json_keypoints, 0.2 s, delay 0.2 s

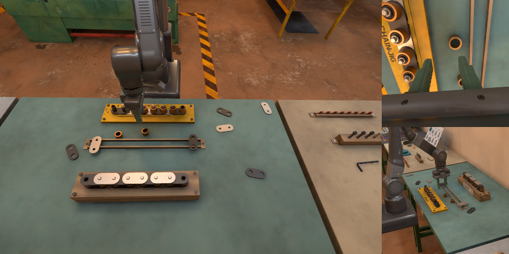R 388 -11 92, 0 -1 -100, 100 1 0, 39. Base. Camera 837 140 626, -60 5 -80, 2 100 5
{"arm": {"points": [388.4, -10.5, 212.3, 358.4, -11.6, 92.4, 417.3, -10.9, 92.2]}, "base": [0.0, 0.0, 0.000]}

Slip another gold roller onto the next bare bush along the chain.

{"arm": {"points": [408.9, 0.1, 189.6, 379.3, -0.5, 69.6, 438.2, 0.3, 69.5]}, "base": [-0.1, -0.1, 0.000]}
